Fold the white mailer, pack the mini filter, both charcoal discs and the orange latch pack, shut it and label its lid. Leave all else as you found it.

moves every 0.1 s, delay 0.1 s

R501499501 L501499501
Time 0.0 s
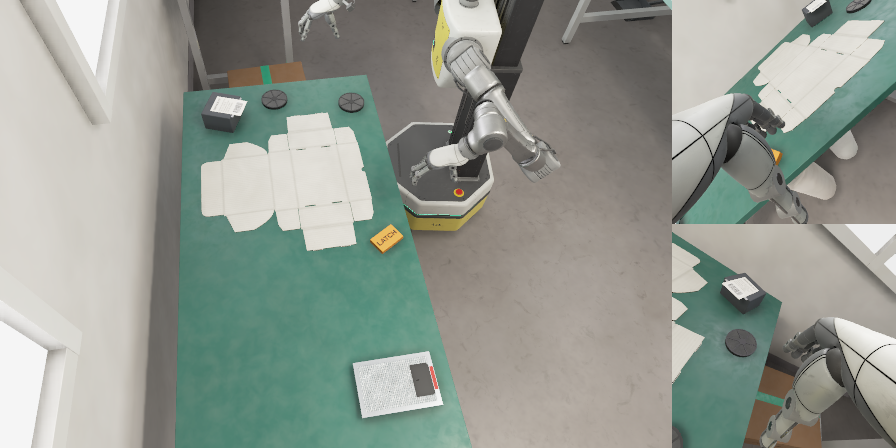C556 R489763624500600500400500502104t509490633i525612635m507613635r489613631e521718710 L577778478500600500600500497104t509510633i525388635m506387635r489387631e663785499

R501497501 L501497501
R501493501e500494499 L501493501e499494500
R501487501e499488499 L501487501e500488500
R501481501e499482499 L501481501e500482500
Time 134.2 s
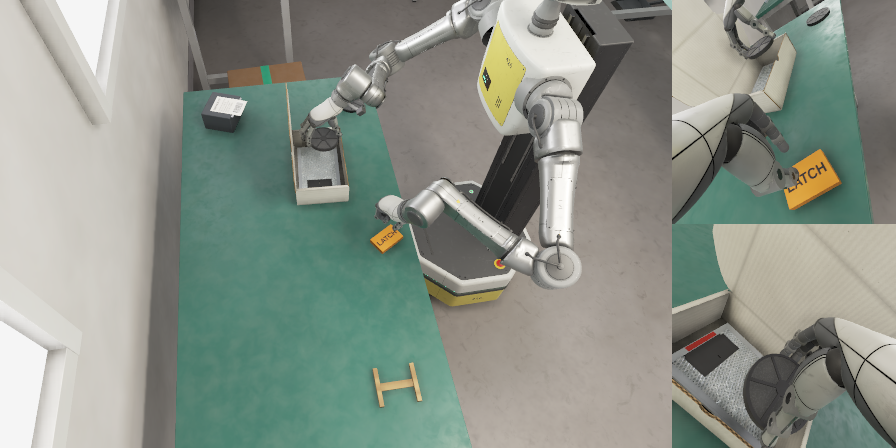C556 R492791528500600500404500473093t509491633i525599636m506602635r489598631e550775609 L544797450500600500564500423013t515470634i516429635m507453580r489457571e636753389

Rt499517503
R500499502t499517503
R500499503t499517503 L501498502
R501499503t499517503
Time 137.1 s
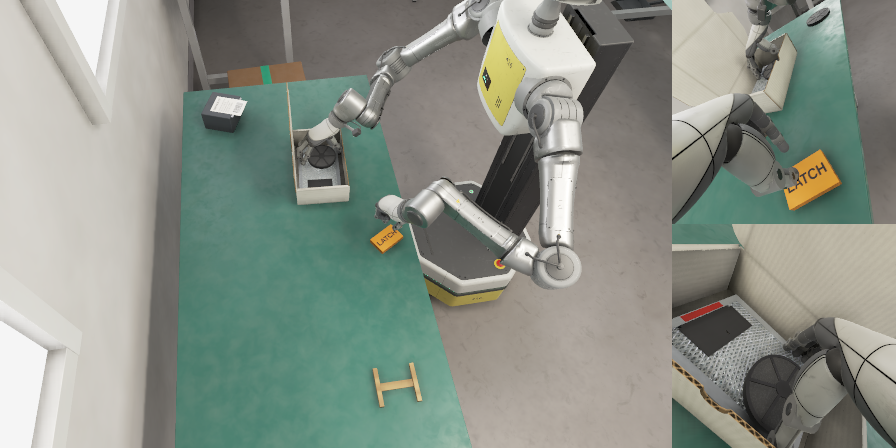C556 R490813528500600500404500473104t508482629i525616634m506616634r489615630e557782611 L544797450500600500564500423013t515470634i516429635m507453580r489457571e636753389

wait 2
Rt500498499
R500496501 L501495501
R499490501 L501487501
R500482501t500499500 L500480501
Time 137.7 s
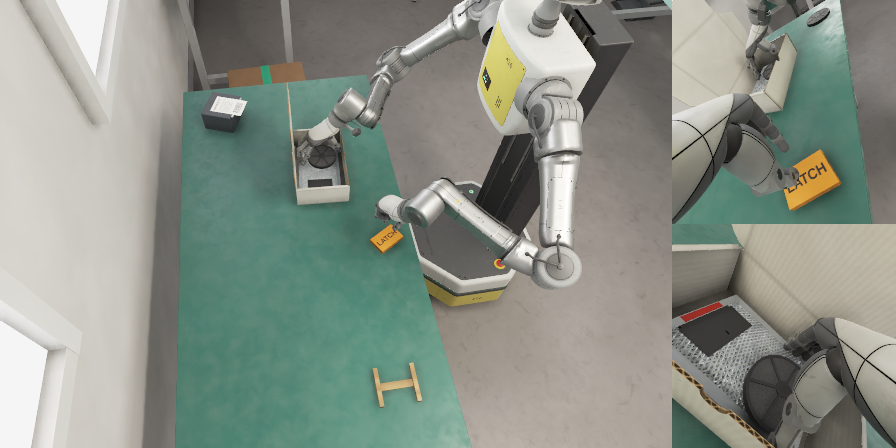C556 R490812528500600500404500473104t508481628i525616634m506616634r489616630e556782611 L544796450500600500564500423013t515470634i516429635m507453580r489457571e635752388

R501474501t500501501 L500478501
R501469501t500502502 L501483501
R501468501 L501491501
R502468502t500502502
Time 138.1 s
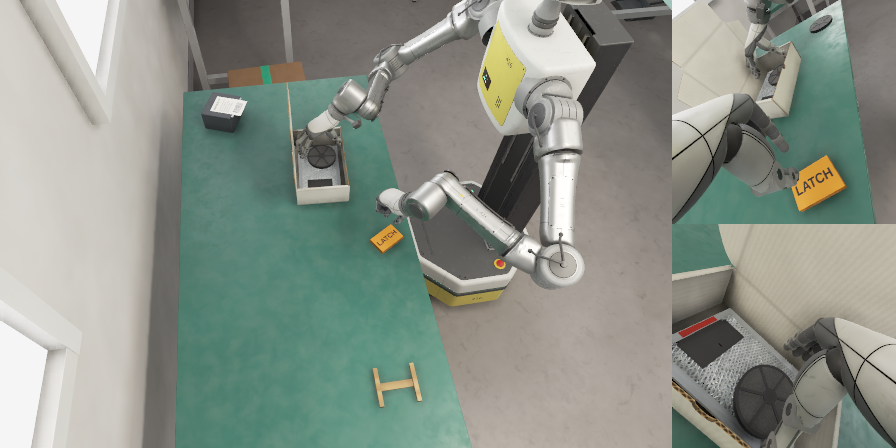C556 R490801528500600500404500473104t508482629i525616634m506616634r489616630e552778610 L544788450500600500564500423013t515470634i516429635m507453580r489457571e634748387

R503467505t500503501e488486502
R508472514500496500500t500498498i500506496m500504497r500504498
R516482529500490500500t500495496i499507495m500507495r500507496
R523490540500485500500t499495497m500506496
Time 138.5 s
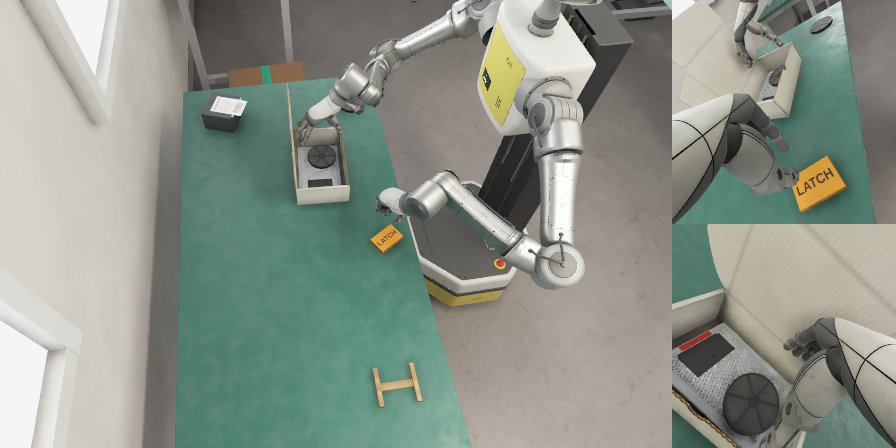C556 R492789532500600500405500469104t508483629i525618632m506618632r489618629e551774617 L544788450500600500564500423013t515470634i516429635m507453580r489457571e634748387

R526496545500484499500t500498499 L501499502500500500500
R525499546500485499500
R524500546500485499500
R524501547500484499500
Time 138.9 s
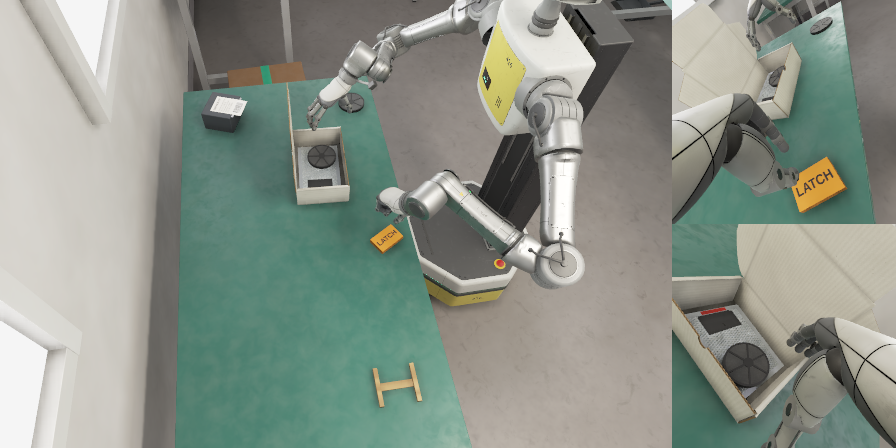C556 R502787551499600500415499448104t508480627i524623629m506623629r489623626e561772640 L544788450500600500564500423013t515470634i516429635m507453580r489457571e634748387

R522501548500484499500
R520500549500484500500
R519500549500483500500
R517500549500483499500
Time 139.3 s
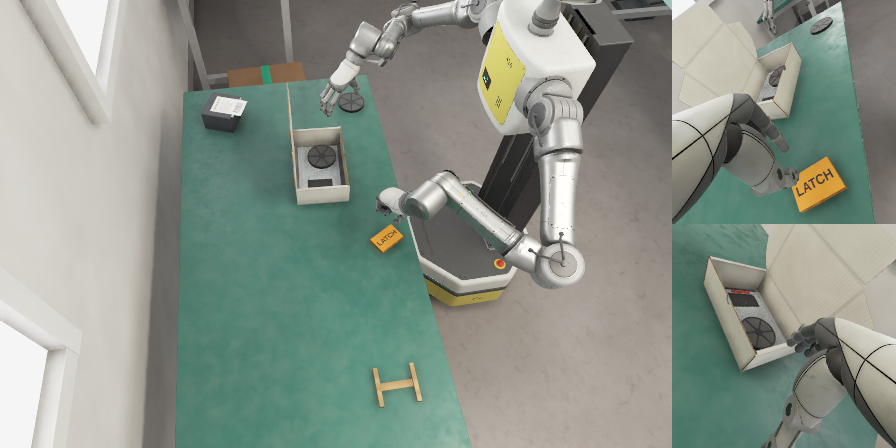C556 R511788571499600500430499429104t508480627i524623629m506623629r489623626e576762663 L544788450500600500564500423013t515470634i516429635m507453580r489457571e634748387

R515501550500483499500
R512505546500483499500
R510511540500483499500
R508521532500487499500
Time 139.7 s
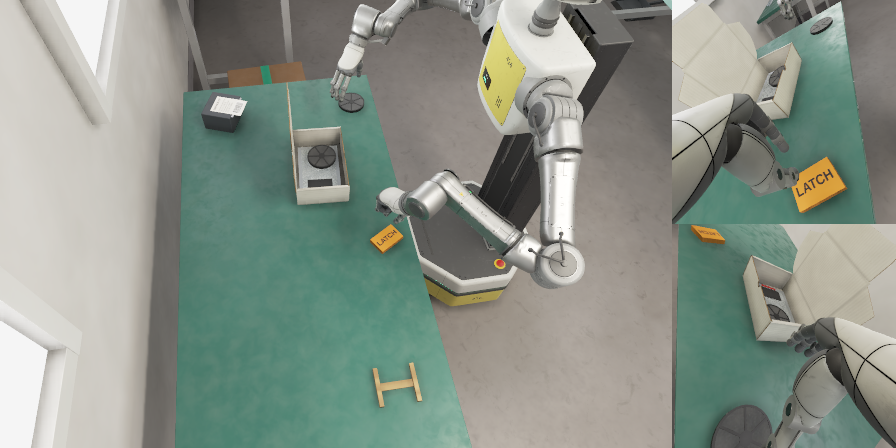C556 R517789591499600500451500413104t508480627i524623629m506623629r489623626e589747678 L544788450500600500564500423013t515470634i516429635m507453580r489457571e634748387

R506532524500494500500
R505536515
R503533507
R502522501
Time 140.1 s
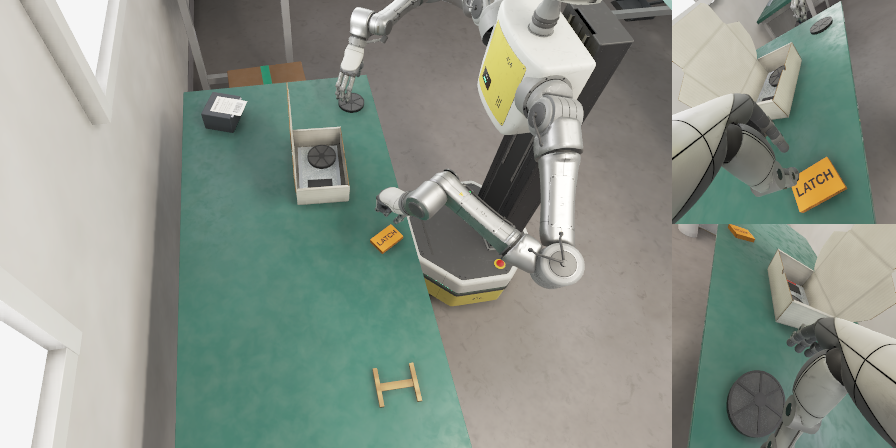C556 R519801600500600500459500409104t508480627i524623629m506623629r489623626e595748680 L544788450500600500564500423013t515470634i516429635m507453580r489457571e634748387

R501510500
hold
R501499500500500500500
hold
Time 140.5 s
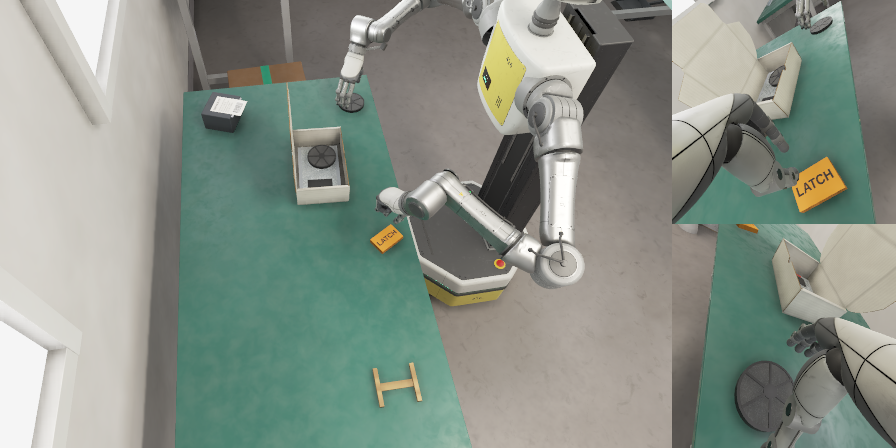C556 R519807600500600500459500409104t508480627i524623629m506623629r489623626e596751679 L544788450500600500564500423013t515470634i516429635m507453580r489457571e634748387

hold
hold
hold
R501499499 L501499499
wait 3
R501508499
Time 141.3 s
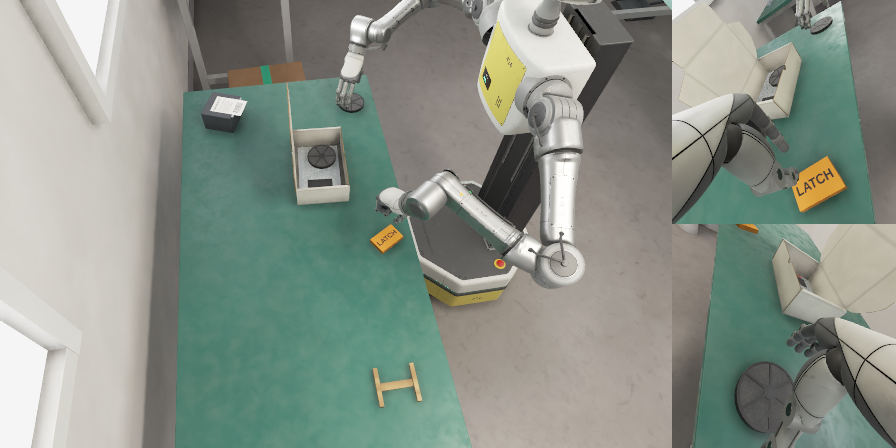C556 R519807600500600500459500409104t508480627i524623629m506623629r489623626e596751679 L544788450500600500564500423013t515470634i516429635m507453580r489457571e634748387

R501516499
R501518500
R501517500
R501512500
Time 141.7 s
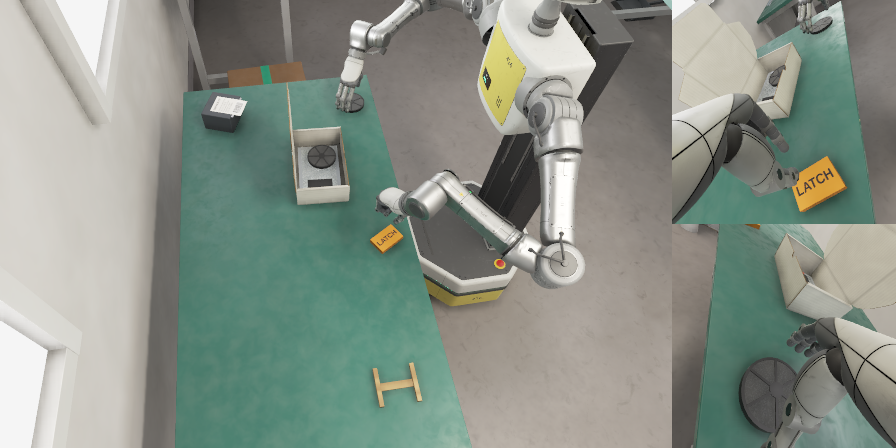C556 R519814600500600500459500409104t508480627i524623629m506623629r489623626e596756677 L544788450500600500564500423013t515470634i516429635m507453580r489457571e634748387

R501507500
R501503500
hold
hold
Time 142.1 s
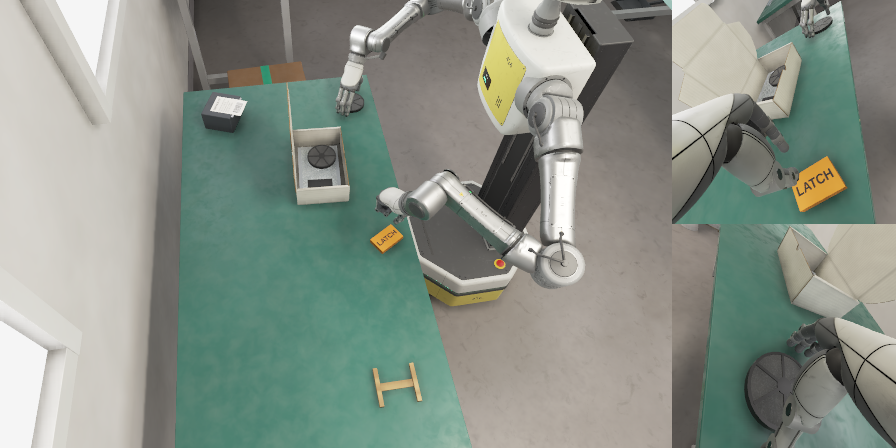C556 R519817600500600500459500409104t508480627i524623629m506623629r489623626e597757676 L544788450500600500564500423013t515470634i516429635m507453580r489457571e634748387

Rt500503502i500497502m500497502r500496502
Rt501507504i500493504m500493504r500492504
Rt501510506i500490506m500490506r500489505
Rt501506503i500489505m500489504r500489504
Rt500501500i500488503m500489502r500490502
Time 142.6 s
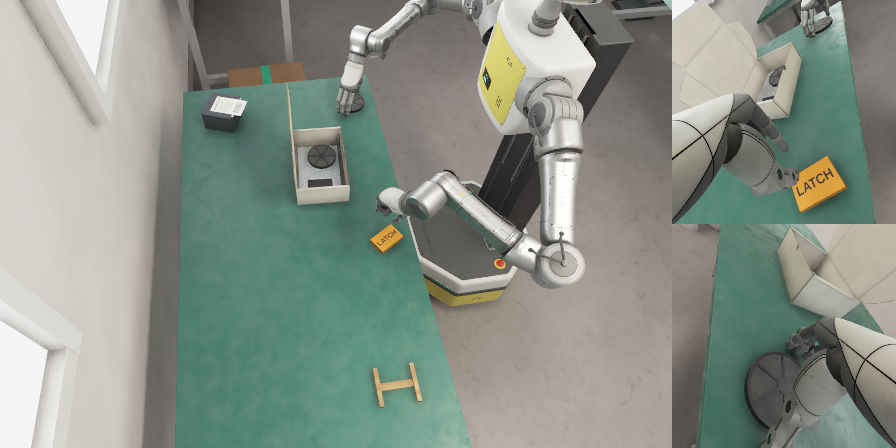C556 R519817600500600500459500409104t508487632i524616634m506615634r489614630e597757676 L544788450500600500564500423013t515470634i516429635m507453580r489457571e634748387

Ri500489501m500488501
Rt500501501i500495500m500494501r500495500
Rt501505502i501496500m500494500r500495500
Rt501509502m500495500
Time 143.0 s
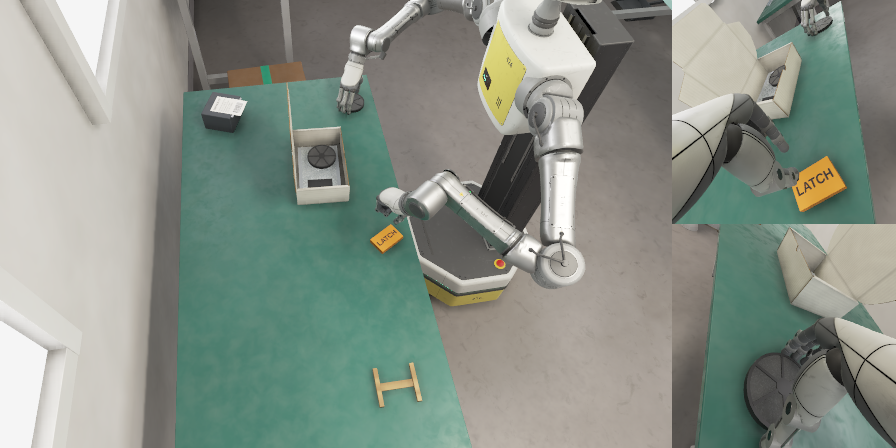C556 R519816600499600500459499409101t508487632i524603636m506606635r489605631e597757676 L544788450500600500564500423013t515470634i516429635m507453580r489457571e634748387

Rt502511501
Rt500506501i500499500m500499500r500497500
Rt500510503i499494501m500497501r500496500
Rt500515503i499489501m500494500r500497500
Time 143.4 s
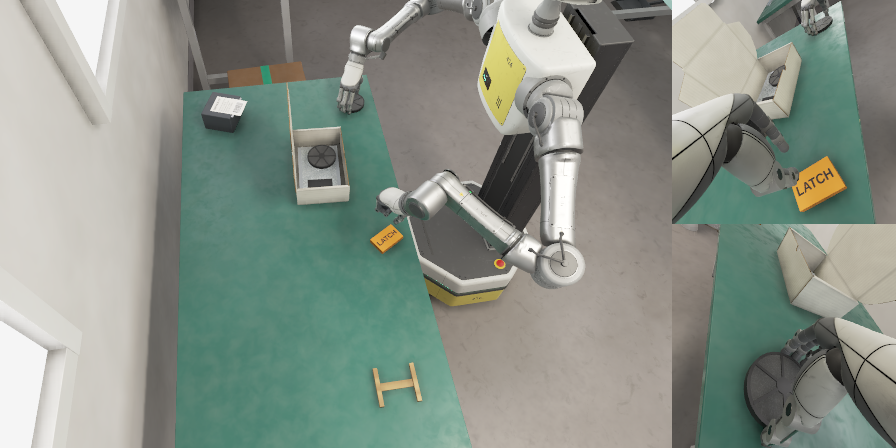C556 R519817600500600500459499409095t509492633i525603635m506605635r489601631e597757676 L544788450500600500564500423013t515470634i516429635m507453580r489457571e634748387

Rt500518503
Rt500518503r500498500
Rt500518503
Rt500518503
Rt500518503
Rt499517502
Rt499517502 Lt500502501i500496500m500500501
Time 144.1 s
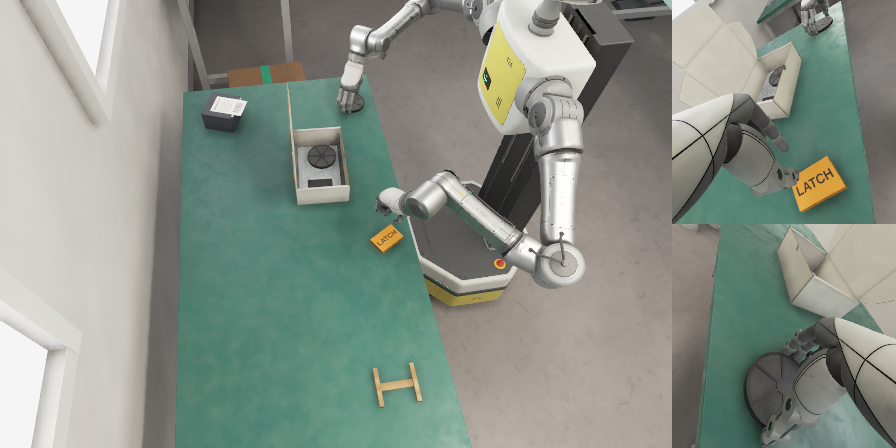C556 R519816600500600500459500409094t509493634i525602636m506604635r489600631e597757676 L544788450500600500564500423013t515470634i516429635m507453580r489457571e634748387

Rt499517502i499490501 Lt497517503i500482500m499497510r500500506
Rt499517503m500494501 Lt494539499i499452491m498472535r498488531
Rt499517503 Lt492555488i505440481m497429538r496448549
Rt499517503 Lt494552479i506453480m499417522r497414535
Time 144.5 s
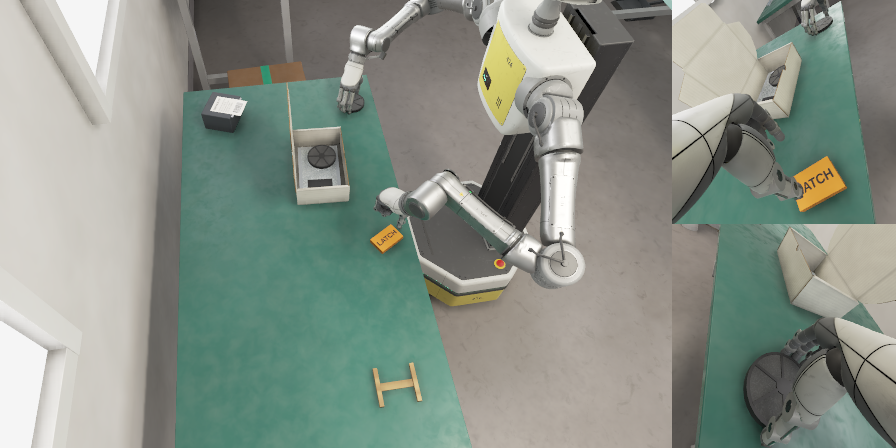C556 R519816600500600500459500409094t509493634i525602636m506604635r489600631e597757676 L544788450500600500564500423084t509506634i517385629m505427616r487445604e634748387

Rt499517502r500498500 Li505477487m501436500r500419509
Rt499517502 Lt498517488i505489492m503471493r503453491
Rt499517502 Lm502486493r503484493
Rt499517502 Lr501490493
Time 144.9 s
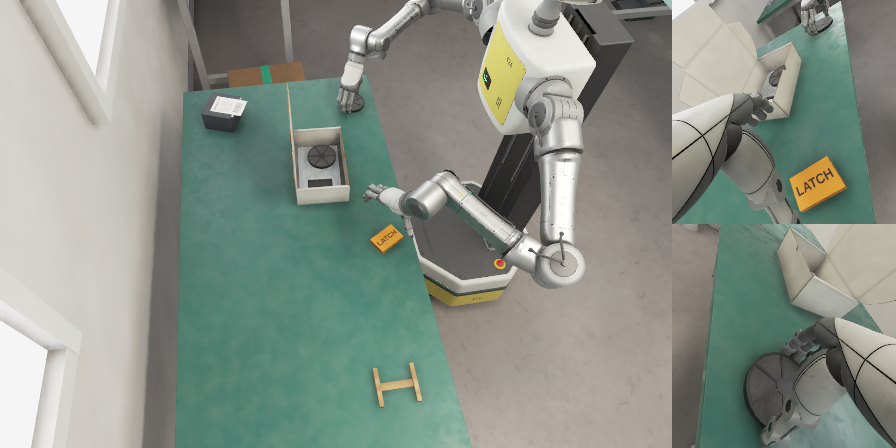C556 R519816600500600500459500409094t509493634i525602636m506604635r489600631e597757676 L544788450500600500564500423104t506537617i523360614m506363616r488365614e634748387

Rt499517502 Lt500501498
R501499500t499517502 L501504500t501492507i500504504m500505505r500501503
R501496500t498517502r501497500 L501511500t501491509i500508508m500509509r500508509
R501489500t498517502 L501517501t501491508i500511510m500512511r500511511
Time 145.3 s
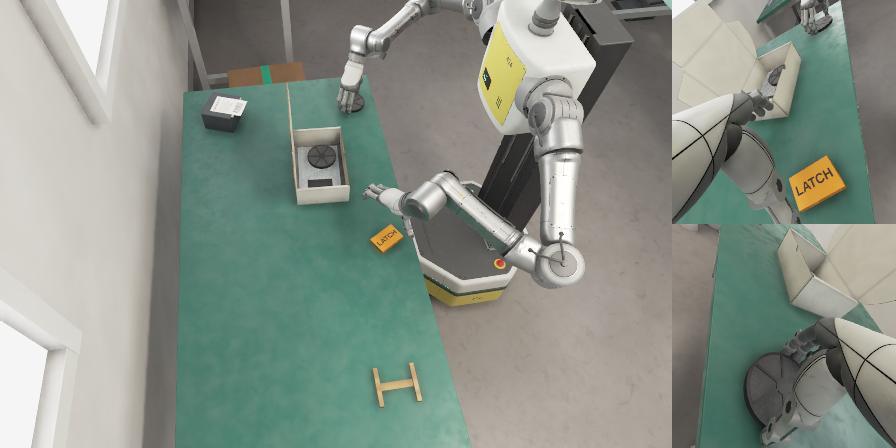C556 R519816600500600500459500409094t509493633i525602636m506604636r489599631e597756677 L544791450500600500564500423104t506533622i525362616m506362617r489362614e635749387

R501482500t498517503e497494502 L501519501t501493504i500511509m500512509r500511509
R501475500t498517503 L502520500t501492502i500511509m500512509r500511508
R500468500t498517503 L502519500t501489504i500511508m500511508r500511508
R499461496t498517502 L501519500i500512507m500511507r500511507
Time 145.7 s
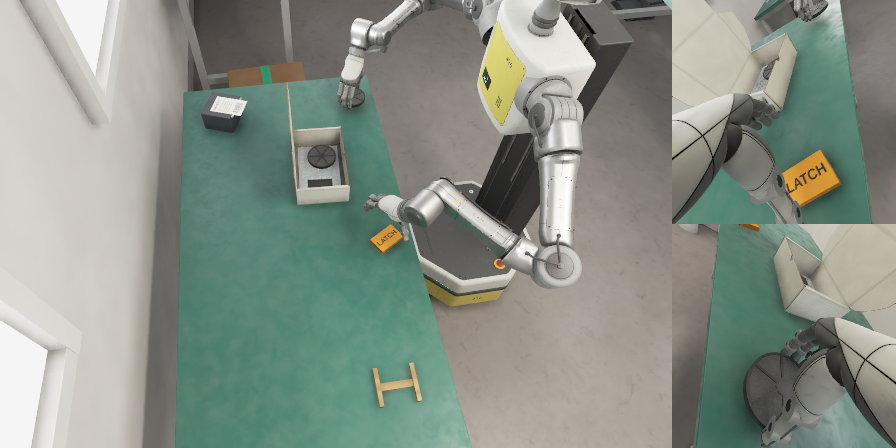C556 R519806600500600500459500409094t509492634i525602636m506604636r489599631e596751679 L544799450500600500564500423104t507522627i525375628m506377629r489376625e636754389

R498456488t498517502 L501519500i500512507m500511506r500511506
R495459476500504500500t498517502 L501514499i500511505m500511504r500512504
R491469463500511499500t498517502 L501506500t500498501i500511503m500511502r500511502
R489481453500514500500t498517502 Lt501494503i500511501m500511500r500511501
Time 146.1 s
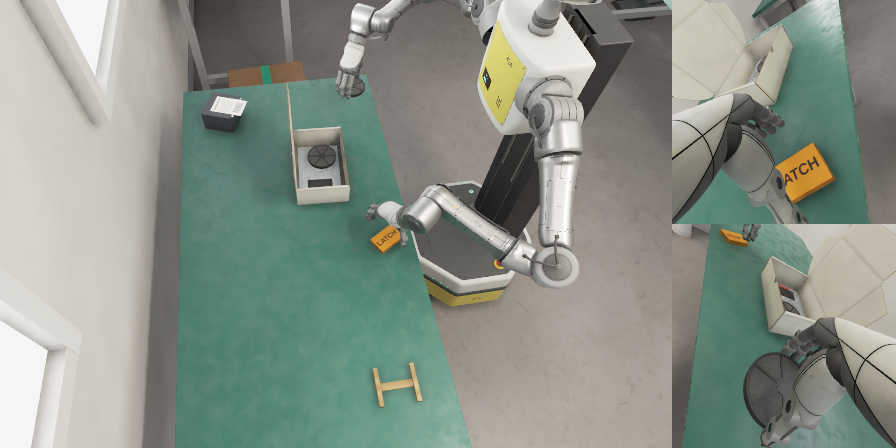C556 R517790590500600500452500412094t509493633i525602636m507604636r489599631e587749676 L544806450500600500564500423104t508517629i525390635m506391635r489390631e637757390

R488492449500514500500t498517502 Lt501491504i500509500m500510500r500510500
R488498448499514500500t498517503e464538457 Lt501490503m500505500r500505500
R487499447499514501500t498517503 Lt502490502i500505500m500504500r500504500
R488499447500513501500t498517503 Lt501492501
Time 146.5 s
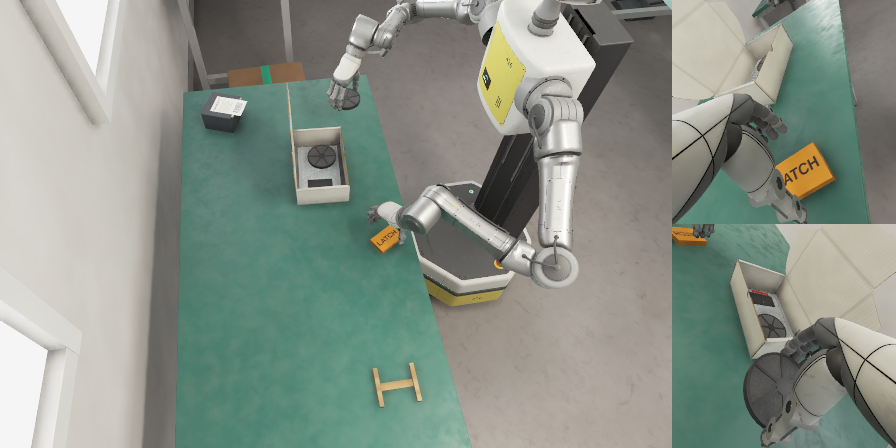C556 R511788567501600500434500425094t509492634i525602636m507603636r489599631e571763659 L544806450500600500564500423090t509505634i525400635m506400635r489399631e637757390

R488499447500513501500t498517502 Lt501494500m500502500
R488500448500513501500t498517502 Lt501495500
R488500448500513501500t498517502 Lt501496500
R488500448500513501500t498517502 Li500502500m500501500
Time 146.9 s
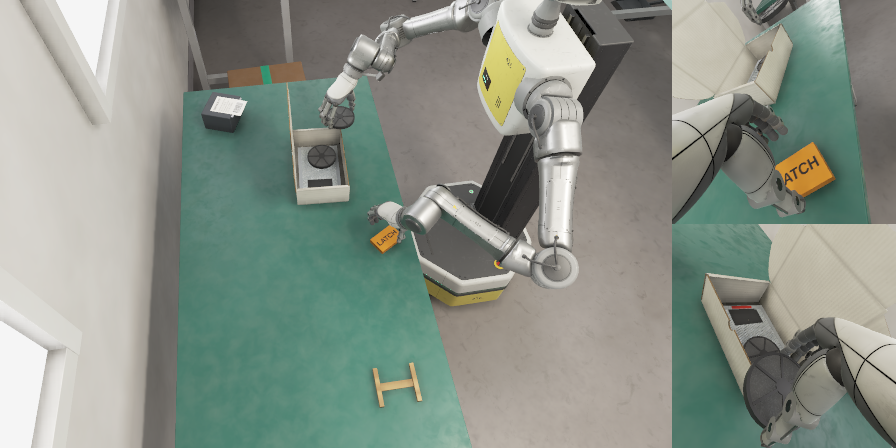C556 R505788544500600500420501439094t509492633i525602636m507603636r489599631e557772635 L544806450500600500564500423080t511498634i525402635m506402635r489401631e637757390

R488499448500513501500t498517502 Lt500498500i500500501
R488500449500513500500t498517502 Li500499500
R488500449499513500500t498517503 Li500499500
R488500450499513501500t498517503
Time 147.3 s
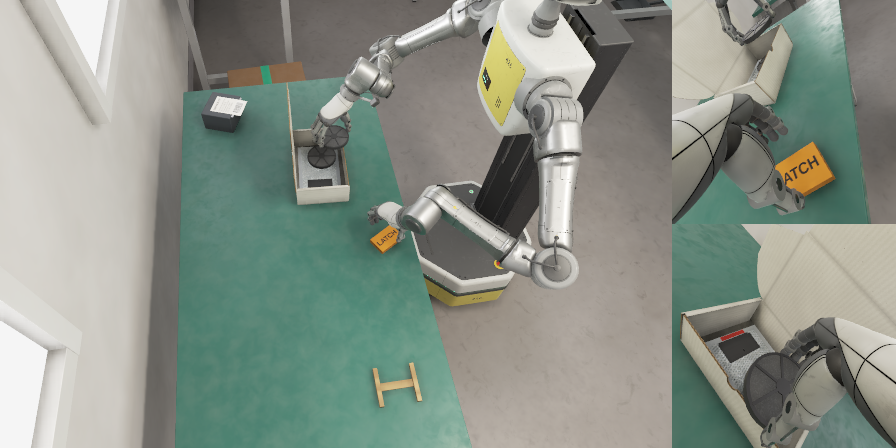C556 R500787521501600500410501456094t509492633i525602636m507603636r489599631e548774609 L544806450500600500564500423078t511496634i525402635m506402635r489401631e637757390

R489500451500513501500t498517503
R491503459500511501500t498517502
R493509471500508501500t498517502
R496510484500504501500t498517502
